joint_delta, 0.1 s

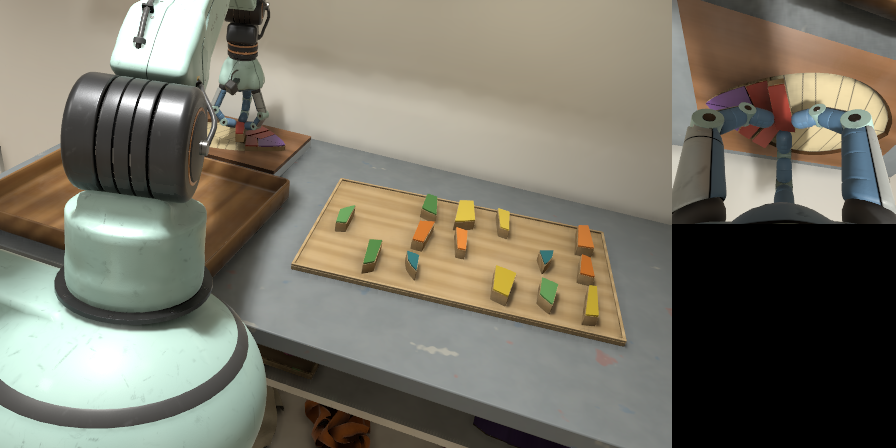R joints -18 56 58 -3 59 -54, 608 210 64, 0 0 -100, 27 96 0, 20, tips 0 -21 132, 16 9 132, -13 7 133. Torso joints 278. Base. Camera -524 -368 600, 82 25 -51, 35 -93 10

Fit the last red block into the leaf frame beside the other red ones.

R501513493500494505485t500503498i496496497m501500500 B500500500
